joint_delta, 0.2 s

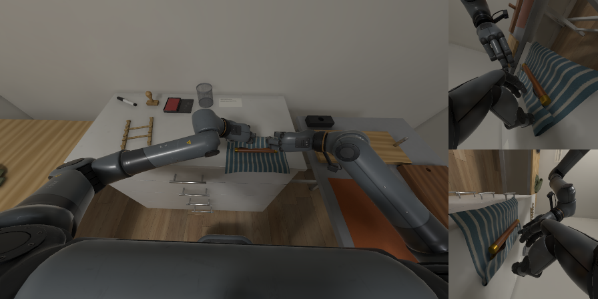R joints -11 54 -1 136 83 -50 -92, 490 -195 942, 75 19 -63, -22 98 4, 48, tips 17 14 124, 26 79 125, 6 79 125, -13 40 66. L joints 40 42 -59 120 41 -49 -21, 516 -51 908, 50 -8 -86, 3 100 -7, 49, tips 17 -14 123, 26 -79 125, 6 -79 125, -13 -40 67. Torso joints 651. Base. Head 2 55. Camera 122 2 1395, 57 2 -82, 3 -100 0

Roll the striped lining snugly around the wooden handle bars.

R568528488482511447614501t500499500i500500500m500500500r500500500 L500500500501500500500501t500501500i500500500m500500500r500500499 B500500500
